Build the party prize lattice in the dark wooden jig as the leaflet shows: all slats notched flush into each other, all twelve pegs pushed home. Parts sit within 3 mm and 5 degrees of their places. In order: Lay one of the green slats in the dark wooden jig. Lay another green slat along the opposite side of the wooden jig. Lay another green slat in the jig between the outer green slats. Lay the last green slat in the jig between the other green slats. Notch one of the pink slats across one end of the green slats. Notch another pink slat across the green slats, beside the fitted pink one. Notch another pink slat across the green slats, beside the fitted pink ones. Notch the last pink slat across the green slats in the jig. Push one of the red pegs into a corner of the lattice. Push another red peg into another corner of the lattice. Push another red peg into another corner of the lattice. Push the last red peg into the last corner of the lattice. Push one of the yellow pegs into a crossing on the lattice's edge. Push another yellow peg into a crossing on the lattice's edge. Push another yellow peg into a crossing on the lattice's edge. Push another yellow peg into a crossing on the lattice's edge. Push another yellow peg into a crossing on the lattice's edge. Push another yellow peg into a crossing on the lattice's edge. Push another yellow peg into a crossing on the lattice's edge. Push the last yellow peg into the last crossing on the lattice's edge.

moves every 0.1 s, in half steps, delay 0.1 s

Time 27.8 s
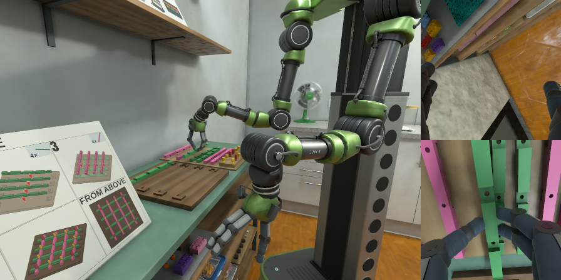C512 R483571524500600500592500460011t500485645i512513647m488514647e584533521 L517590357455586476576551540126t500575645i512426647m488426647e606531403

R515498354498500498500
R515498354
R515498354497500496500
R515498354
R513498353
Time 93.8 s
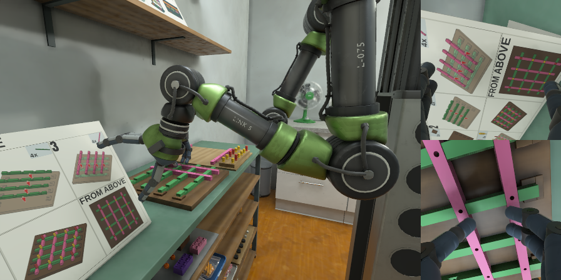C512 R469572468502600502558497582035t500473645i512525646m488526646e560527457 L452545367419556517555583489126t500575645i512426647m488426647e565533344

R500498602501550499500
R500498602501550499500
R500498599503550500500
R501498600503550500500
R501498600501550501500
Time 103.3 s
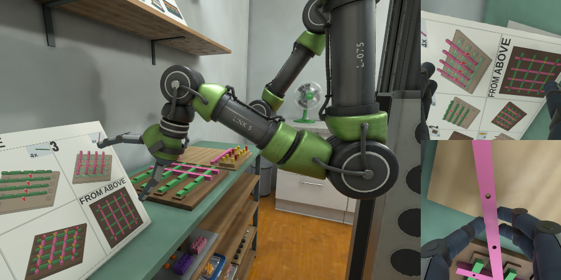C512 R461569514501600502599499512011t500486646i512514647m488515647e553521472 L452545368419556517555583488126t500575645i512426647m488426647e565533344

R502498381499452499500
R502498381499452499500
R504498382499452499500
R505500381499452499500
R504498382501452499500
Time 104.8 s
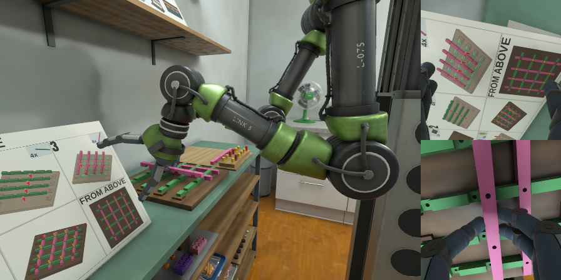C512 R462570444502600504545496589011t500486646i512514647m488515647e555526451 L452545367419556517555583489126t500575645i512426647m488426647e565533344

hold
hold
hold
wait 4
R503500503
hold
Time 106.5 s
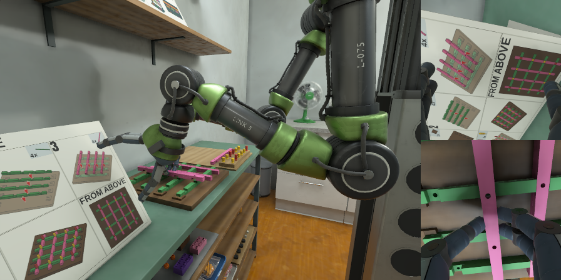C512 R462572440502600503541496591011t500486646i512514647m488515647e554526450 L452545367419556517555583489126t500575645i512426647m488426647e565533344

R501502501
R503506500
R503508500
R503510500
R501510499
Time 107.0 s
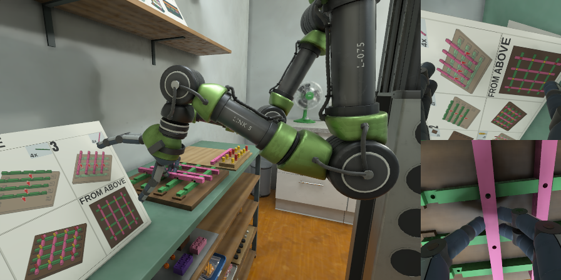C512 R462573440502600503542497591011t500486646i512514647m488515647e555526450 L452545367419556517555583489126t500575645i512426647m488426647e565533344

R500512500
R503512500
R501512501
R503510500
R503512500
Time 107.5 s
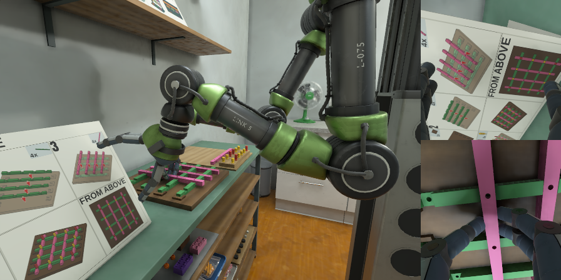C512 R462576440502600503542497591011t500486646i512514647m488515647e555526450 L452545367419556517555583489126t500575645i512426647m488426647e565533344

hold
R501506501
hold
hold
hold
Rt500504499i500496499m500496499
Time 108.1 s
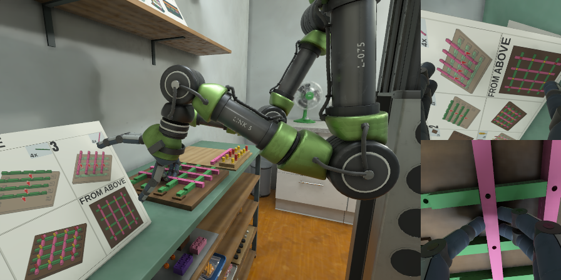C512 R462577440502600503542497591013t500485647i512515647m488515647e555526450 L452545367419556517555583489126t500575645i512426647m488426647e565533344

Rt500500501i500499500m500499500
Rt500498500i500502500m500502500
Rt500497500i500503500m500503500
Rt500497499i500504500m500504500
Ri500503500
Rm500501500
Rt500498500m500499500
R503486500
R504468501500502500500t500499500
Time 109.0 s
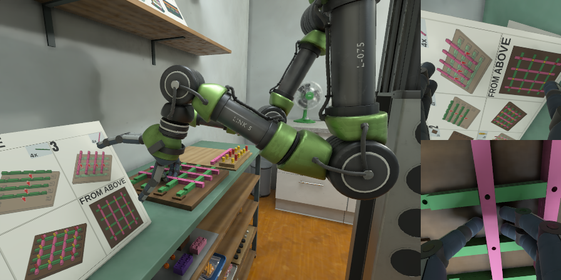C512 R462578440502600503542497591020t500482646i512519647m488519647e555526450 L452545367419556517555583489126t500575645i512426647m488426647e565533344

R512458516500510500500i500499500
R528464544500522500500
R545478570499536501500
R557490586499544501500
R560496595499548501500
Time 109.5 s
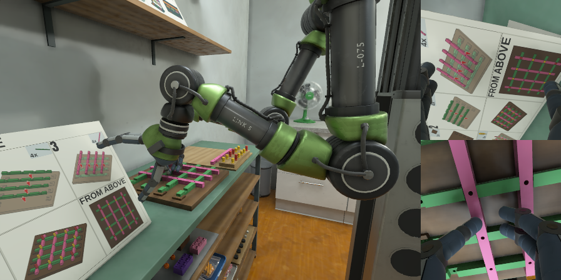C512 R466572446502600503551497586020t500481646i512518647m488518647e559527451 L452545367419557517555583489126t500575645i512426647m488426647e565533344

R562498596500550500500t500501500
R562500596500550500500
R562498596501550501500
R562498596501548501500
R562500596501548501500
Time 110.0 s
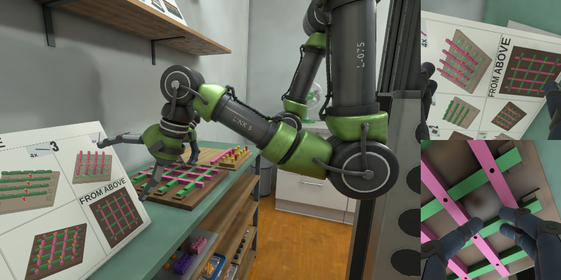C512 R478571466501600501578498563019t500482646i512518647m488518647e573532454 L452545367419556517555583489126t500575645i512426647m488426647e565533344

R562500596500550500500
R563500597500550500500
R560498597500550500500
R562500596503550500500
R562498596503550500500
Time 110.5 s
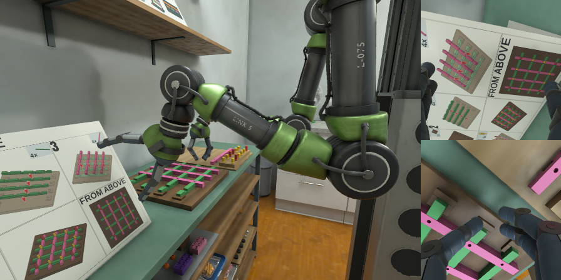C512 R490571486501600500595499532019t500482646i512518647m488518647e582533454 L452545368419556517555583489126t500575645i512426647m488426647e565533344

R562500596501548501500
R562500596501548501500
R560498597501550501500
R562498596500550500500
R560500595500548500500
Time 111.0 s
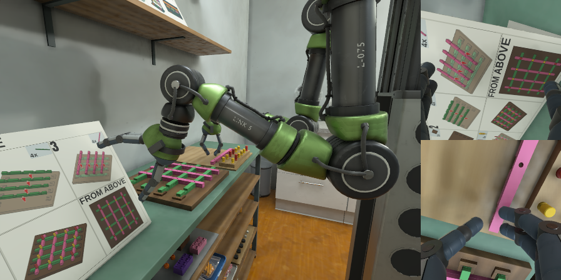C512 R503571506500600500600500497019t500482646i512518647m488518647e587534454 L452545368419556517555583488126t500575645i512426647m488426647e565533344

R558502588500546500500
R551504578503540500500
R541508562503532500500
R528516541503522500500
R517518523
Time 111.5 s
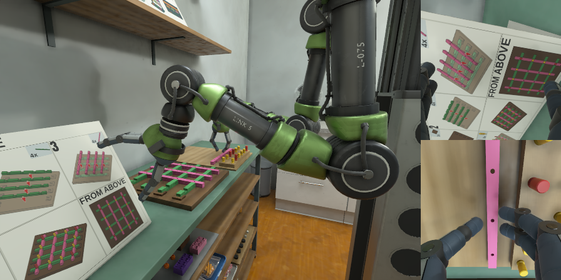C512 R514572524500600499594500466019t500482646i512518647m488518647e587534456 L452545368419556517555583488126t500575645i512426647m488426647e565533344

R508514510500506500500
hold
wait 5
R500498497
hold
hold
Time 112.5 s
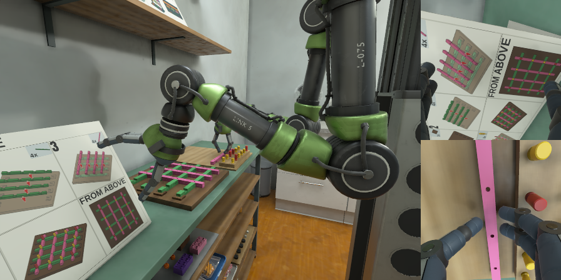C512 R516575527500600500592500461019t500482646i512518647m488518647e588534456 L452545368419556517555583488126t500575645i512426647m488426647e565533344

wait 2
R501502499
R501506499500502500500
R501510499
R501510499
R501512499
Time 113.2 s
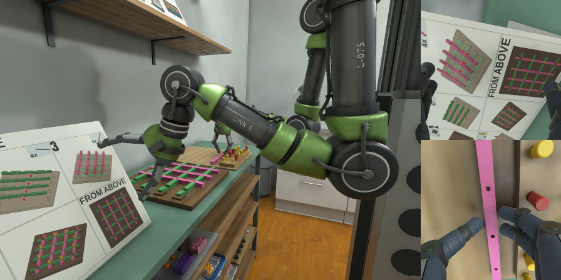C512 R515576526500600500592500460019t500482646i512518647m488518647e588534456 L452545368419556517555583488126t500575645i512426647m488426647e565533344

R501510499
R501510499
R501510499
R501510499
R501510499
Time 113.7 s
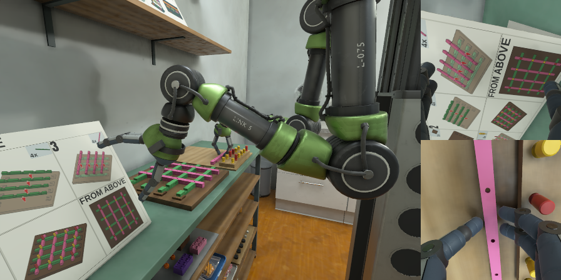C512 R515578526500600500592500460019t500482646i512518647m488518647e588534455 L452545368419556517555583488126t500575645i512426647m488426647e565533344

R501508499
hold
hold
hold
Rt500505500i500494500m500495500
Rm500494500
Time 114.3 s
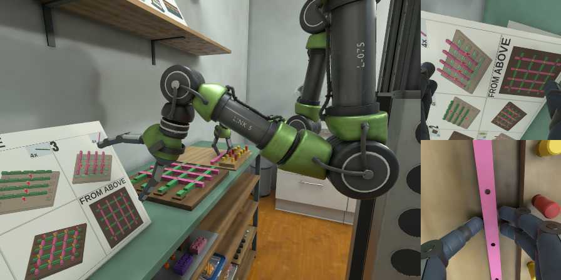C512 R515580526500600500592500460019t500482646i512518647m488518647e588534455 L452545368419556517555583488126t500575645i512426647m488426647e565533344

Rt500506500i500493500
Rt500502499i500497499m500498499
Rt500505498i500495498m500496498
Rt500508496i500493496m500494497
Ri500493497
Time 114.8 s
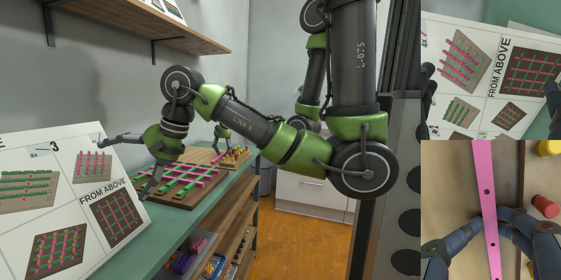C512 R515580526500600500592500460012t500485646i512514647m488514647e588534455 L452545368419556517555583488126t500575645i512426647m488426647e565533344

Rt500509496i500493497m500493497
R501494499t500508497m500493498
R501480499
R501462496500498500500
R489446479500492500500
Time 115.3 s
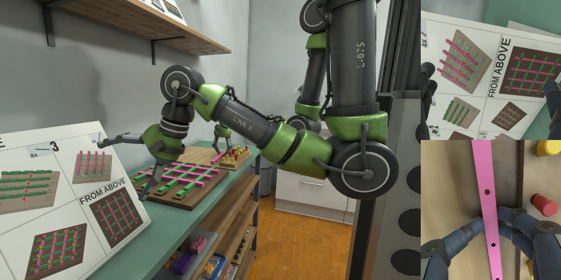C512 R515578526500600500592500460011t500485645i512514647m488514647e588534455 L452545368419556517555583488126t500575645i512426647m488426647e565533344

R477438457501482499500
R461452430501470499500
R451472408501460499500
R443490395500454500500
R440496390499452499500
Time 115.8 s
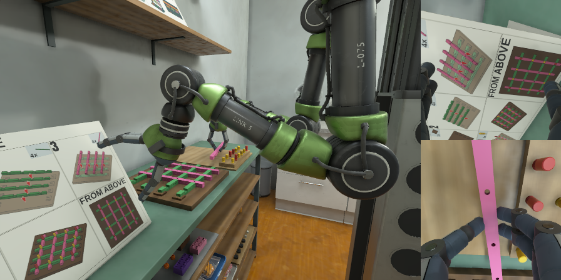C512 R509569515501600501597499477011t500485645i512514647m488514647e587534454 L452545368419556517555583488126t500575645i512426647m488426647e565533344

R439498389499452499500
R438498390499452499500
R439500389500452500500
R439500389500452500500
R439498389500452500500
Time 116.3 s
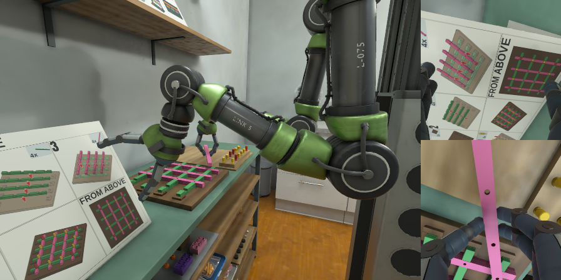C512 R496569492502600502599498512011t500485645i512514647m488514647e586534453 L452545368419557517555583488126t500575645i512426647m488426647e565533344

R438498390499452499500
R439498391499452499500
R440498390499452499500
R439498389497452500500
R440498390499452501500
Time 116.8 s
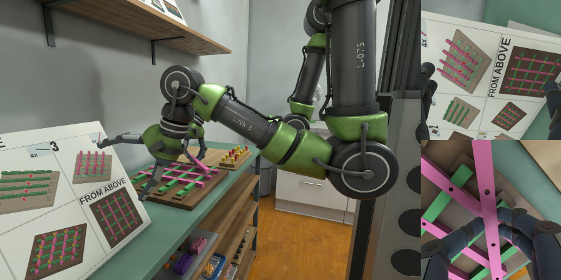C512 R482569469502600503589497545011t500485645i512514647m488514647e579533453 L452545368419556517555583488126t500575645i512426647m488426647e565533344

R440498390500452500500
R440496390500452500500
R438498390499452499500
R439498391499452499500
R440498393499454499500
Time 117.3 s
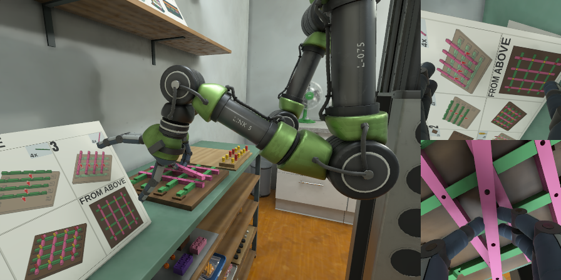C512 R469569446502600503569496572011t500485645i512514647m488514647e566530451 L452545367419556517555583489126t500575645i512426647m488426647e565533344

R443498395500456500500
R450498406500460500500
R459500420500466500500
R471504442497474500500
R481510464499484501500
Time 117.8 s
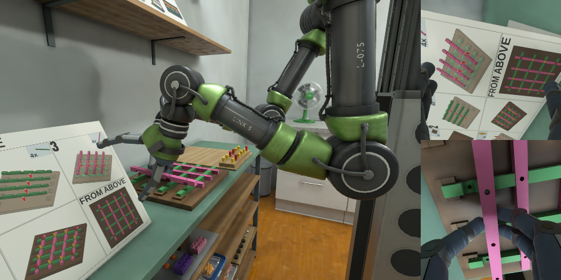C512 R458569427502600505545495589011t500485645i512514647m488514647e552524446 L452545367419557517555583489126t500575645i512426647m488426647e565533344

R492510482499492501500
hold
hold
hold
hold
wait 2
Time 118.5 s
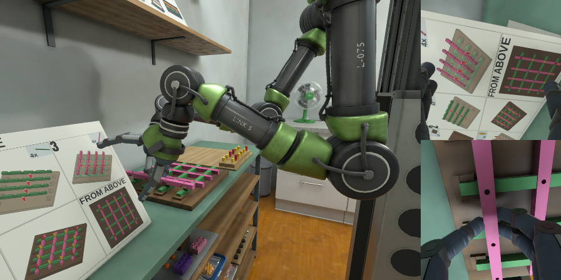C512 R456571423502600504540496591011t500485645i512514647m488514647e548522444 L452545367419557517555583489126t500575645i512426647m488426647e565533344

R503498503
hold
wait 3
R501500501499500499500
R501504501497502497500
R501508501
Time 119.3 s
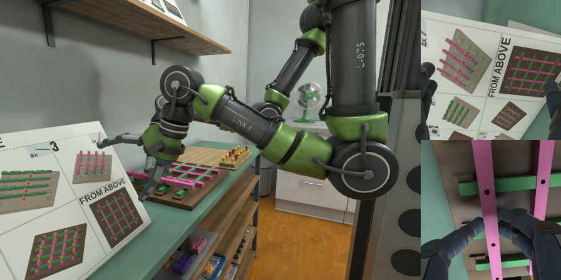C512 R456571424502600504540496591011t500485645i512514647m488514647e548522444 L452545367419556517555583489126t500575645i512426647m488426647e565533344

R501510501
R501512501
R503512503
R504512501
R503512500
